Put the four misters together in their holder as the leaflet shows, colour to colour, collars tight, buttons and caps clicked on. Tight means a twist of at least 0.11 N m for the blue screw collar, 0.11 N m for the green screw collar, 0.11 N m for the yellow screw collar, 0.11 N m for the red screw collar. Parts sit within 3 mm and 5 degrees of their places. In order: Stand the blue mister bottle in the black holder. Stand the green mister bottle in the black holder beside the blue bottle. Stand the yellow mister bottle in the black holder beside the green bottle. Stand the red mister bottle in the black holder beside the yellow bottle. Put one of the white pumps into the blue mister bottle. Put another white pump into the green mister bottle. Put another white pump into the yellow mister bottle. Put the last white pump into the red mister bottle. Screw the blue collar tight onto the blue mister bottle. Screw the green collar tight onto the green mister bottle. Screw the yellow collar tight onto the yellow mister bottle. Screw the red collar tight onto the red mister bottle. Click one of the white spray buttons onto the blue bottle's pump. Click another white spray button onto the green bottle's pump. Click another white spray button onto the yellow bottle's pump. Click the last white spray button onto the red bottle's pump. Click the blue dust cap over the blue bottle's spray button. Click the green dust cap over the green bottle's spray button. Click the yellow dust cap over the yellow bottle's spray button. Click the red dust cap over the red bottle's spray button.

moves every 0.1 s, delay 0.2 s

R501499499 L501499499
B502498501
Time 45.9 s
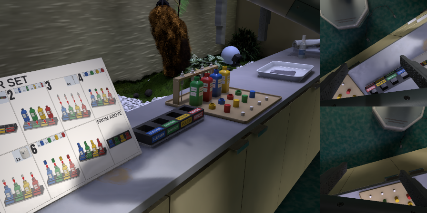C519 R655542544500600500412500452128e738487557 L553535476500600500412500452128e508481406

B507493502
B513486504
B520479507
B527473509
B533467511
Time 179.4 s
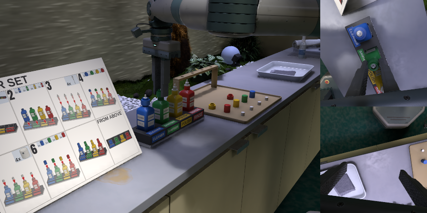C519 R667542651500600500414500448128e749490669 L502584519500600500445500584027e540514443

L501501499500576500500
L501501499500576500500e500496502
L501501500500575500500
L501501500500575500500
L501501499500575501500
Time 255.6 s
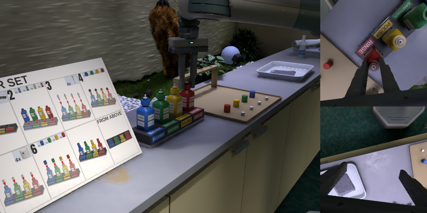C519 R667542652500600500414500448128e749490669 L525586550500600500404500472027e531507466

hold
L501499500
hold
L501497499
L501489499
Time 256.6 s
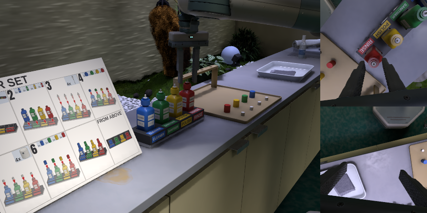C519 R667542651500600500414500448128e749490669 L526578550500600500403500474035e532505465

L541502505500487500500
L550515507500485500500e497497513
L554526507500482500500e496498518
L555533507500481500500
L555538506500479499500
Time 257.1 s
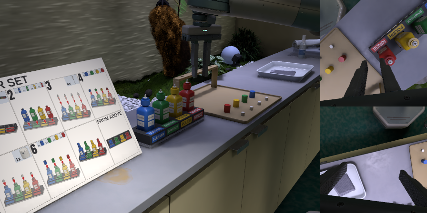C519 R667542652500600500414500448128e749490669 L540578553499600500409499459030e531503468

L555540506500479499500
L555541506500479499500
L556542507501480499500
L555541507501480499500e494513545
L553540507501481499500
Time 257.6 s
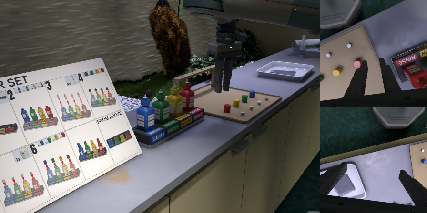C519 R667542652500600500414500448128e749490669 L561594555499600500424499435030e529506480

L545533505500484499500
L535525504500488499500
L521515502501492499500
L511507500
hold
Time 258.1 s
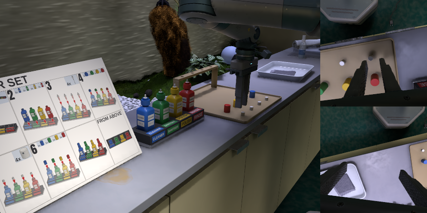C519 R667542652500600500414500448128e749490669 L577607558500600500438499422030e527511494

hold
L501499500500500500500
hold
hold
L500505500
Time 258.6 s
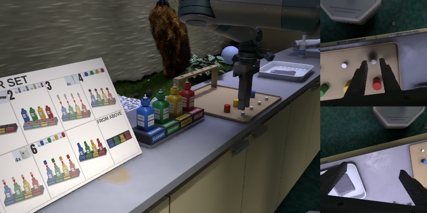C519 R667542652500600500414500448128e749490669 L579608558500600500440500420030e527512496

L500511500500500500495
L500516499
L500516499
L501513499
L501509500
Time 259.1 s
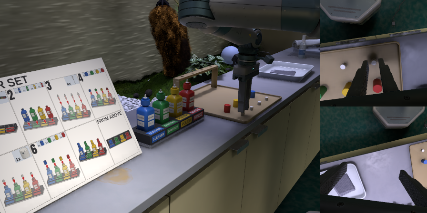C519 R667542652500600500414500448128e749490669 L579611558500600500440500420025e527514497

L501505499
hold
hold
L500499500500500501475
hold
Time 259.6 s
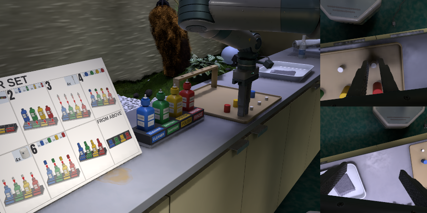C519 R667542652500600500414500448128e749490669 L579614558500600500440500420025e527517497

hold
L501499499500500500500
L501498499
L501489499
L498478498e500483493
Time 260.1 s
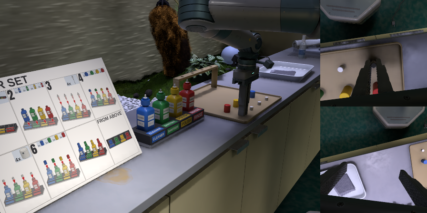C519 R667542652500600500414500448128e749490669 L579614558500600500440500420013e527517498

L488467492
L476461484
L462463475
L452467468
L445471465
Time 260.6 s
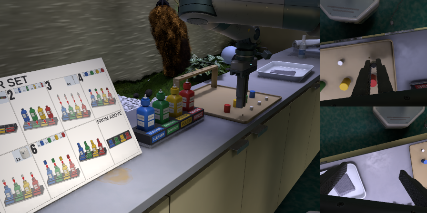C519 R667542652500600500414500448128e749490669 L574604555500600500440500420013e527511492

L443472463
L441473463
L441473462e519505440
L441473462
L441473462
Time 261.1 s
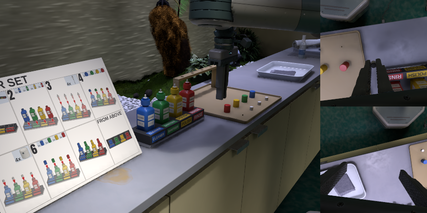C519 R667542652500600500414500448128e749490669 L550592541500600500440501420013e533511458

L442473463
L441473463
L441473462
L441473462
L440474462
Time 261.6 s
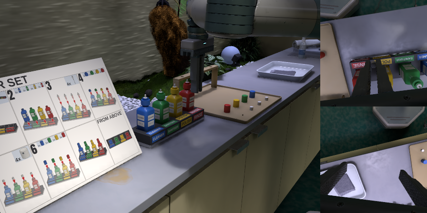C519 R667542651500600500414500448128e749490669 L529583528501600501440501420013e539515444

L439476462
L439478462499501501500e503498495
L440480462e501496499
L446483466e500494501
L455486471499500502500
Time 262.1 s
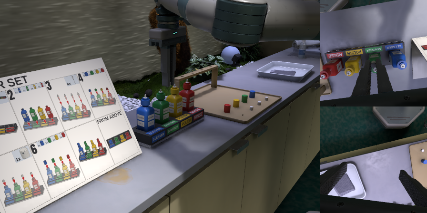C519 R667542651500600500414500448128e749490669 L505573513501600501439501420013e543517437

L469489480
L481492488
L491495495
hold
hold
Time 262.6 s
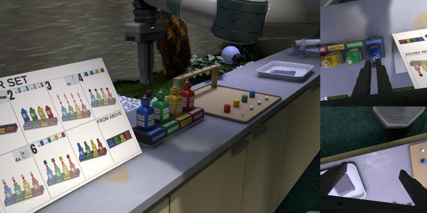C519 R667542651500600500414500448128e749490669 L490569504500600500439500421013e543516437

hold
hold
L502508499
L503516499
L503519499
L502517499
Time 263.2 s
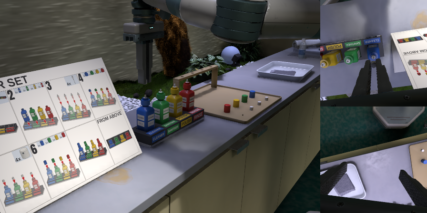C519 R667542651500600500414500448128e749490669 L490570504500600500439500421013e542516438

L502512500
L502509500
L502507500
L501506500
L501507500
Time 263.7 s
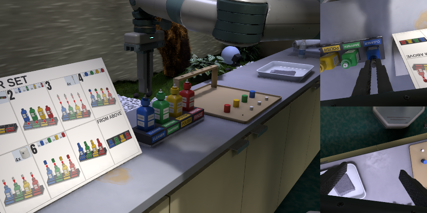C519 R667542651500600500414500448128e749490669 L490577503500600500439500421013e543517437

L501507500
hold
L501504500
hold
hold
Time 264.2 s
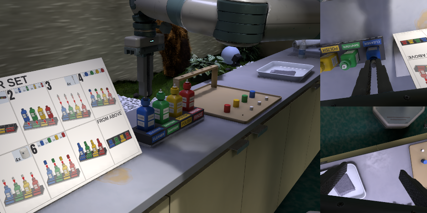C519 R667542651500600500414500448128e749490669 L490579503500600500439500421013e543517437

hold
L501505499
L501507499
L501510499
L501510500
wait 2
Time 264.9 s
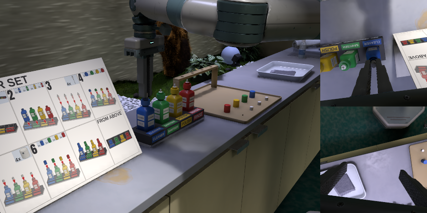C519 R667542651500600500414500448128e749490669 L490580503500600500439500421013e543518437

L501509499
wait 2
L501505499
L501501499500500499514
L501500499
hold
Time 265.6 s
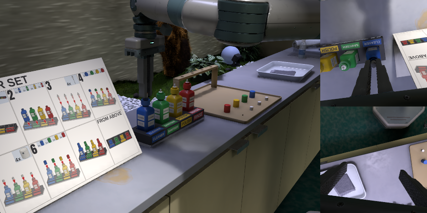C519 R667542652500600500414500448128e748490669 L490580504499600500439499421013e543518437

hold
L502494499
L502487500
L504478502
L512474509
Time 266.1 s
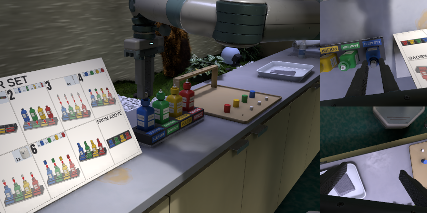C519 R667542651500600500414500448128e749490669 L490580503500600500439500421027e543518437

L524476516
L539486526
L551495534500500500503
L558503539
L561506542e494492512
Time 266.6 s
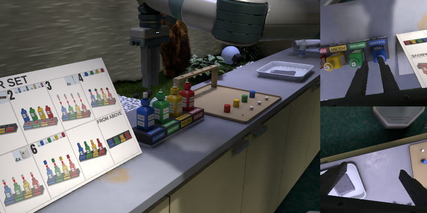C519 R667542651500600500414500448128e749490669 L496572507500600500439500421027e543517437

L562508542e492489515
L562510542
L562514541
L561518541
L561522541
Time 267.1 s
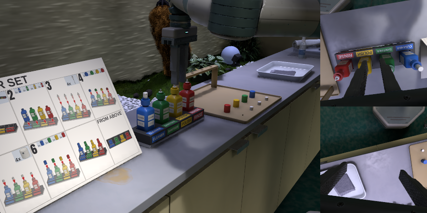C519 R667542651500600500414500448128e749490669 L518575523499600500439499421030e540514441

L560524540e483487542
L559526540e483485547
L558527540
L559528539
L559528539
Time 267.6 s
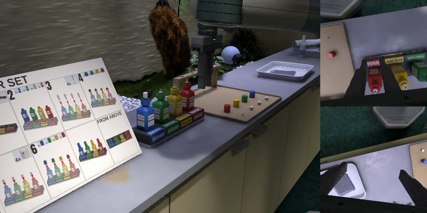C519 R667542651500600500414500448128e749490669 L541583539499600499439499421030e534509455

L559528539501499499500
L558528540e489498576
L558528540e493500581
L558528540e498504586
L558527539e502509585
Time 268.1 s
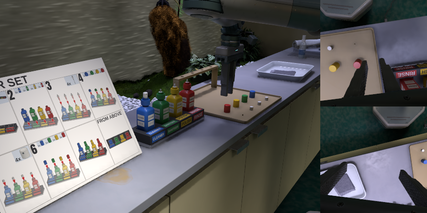C519 R667542652500600500414500448128e749490669 L566595556499600500440499420030e528506487

L556526537e507513583
L548522532
L537517524
L523510515
L512505507
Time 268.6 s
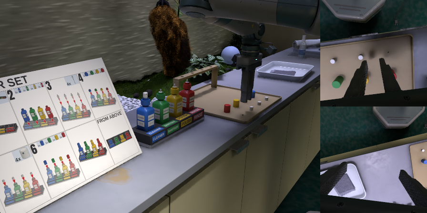C519 R667542652500600500414500448128e749490669 L585605570499600499440499420030e529509513

hold
hold
hold
hold
hold
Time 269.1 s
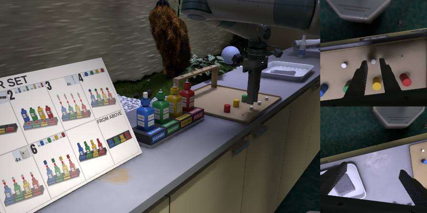C519 R667542652500600500414500448128e749490669 L591608574500600500440500420030e531511521

hold
L499500499
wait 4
L501505499
L501511499500500500495
L501516500
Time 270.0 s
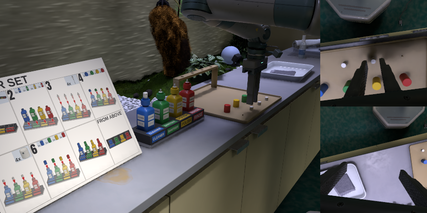C519 R667542652500600500414500448128e749490669 L591608574500600500440500420030e531511521

L501516500
L501513499
L500509499
hold
hold
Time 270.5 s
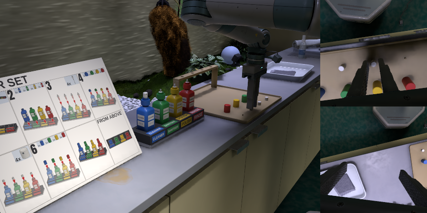C519 R667542652500600500414500448128e749490669 L591613574500600500440500420025e531515522

hold
L500500499500500500475
hold
hold
hold
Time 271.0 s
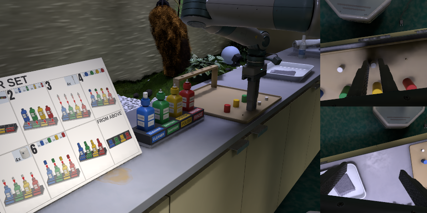C519 R667542652500600500414500448128e749490669 L591614574500600500440500420013e531516522

L501497499
L500488499
L498477498e500482495
L488467492
L476461484
L462463475
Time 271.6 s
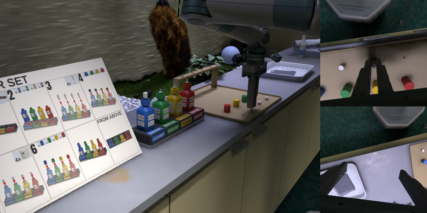C519 R667542652500600500414500448128e749490669 L590611574500600500440500420013e531514521

L452467468
L445471464e496488422
L442472462e500491421
L441473462e504495423
L442473462e507500427
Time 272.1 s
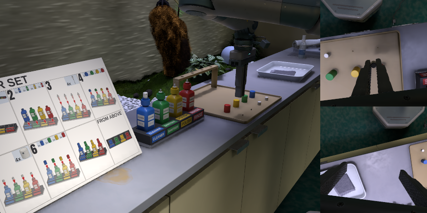C519 R667542652500600500414500448128e749490669 L574597563500600501440501420013e528506499

L442473462e510504432
L441473462e512506438
L441473462e513508444
L441473462e514507450
L441473462
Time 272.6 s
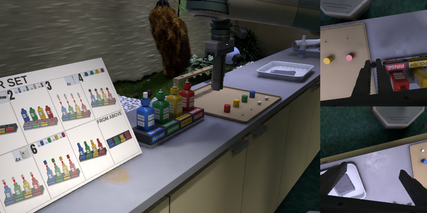C519 R667542652500600500414500448128e749490669 L550587549501600501440501420013e531506469

L441474462
L440475462
L440476461
L439478461
L440480461
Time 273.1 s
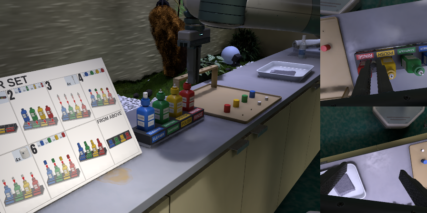C519 R667542651500600500414500448128e749490669 L527577534501600501440501420013e536510450

L446483465
L455486471
L469489480
L481493488
hold
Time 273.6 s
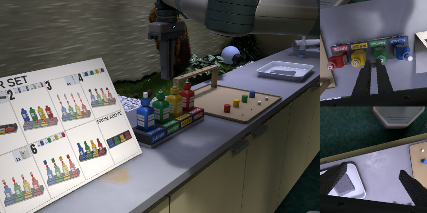C519 R667542651500600500414500448128e749490669 L505570521501600501440501420013e539513443

L497497498500501501500
hold
hold
hold
hold
hold
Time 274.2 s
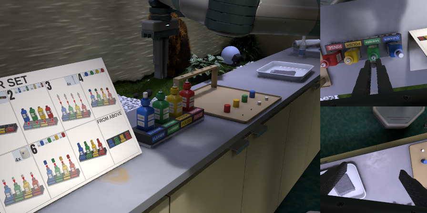C519 R667542651500600500414500448128e749490669 L502569519500600500439500421013e540513443

L502499500
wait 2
L502507500
L502516500e500499501
L502519500
L501516500
L501511500
L501509500
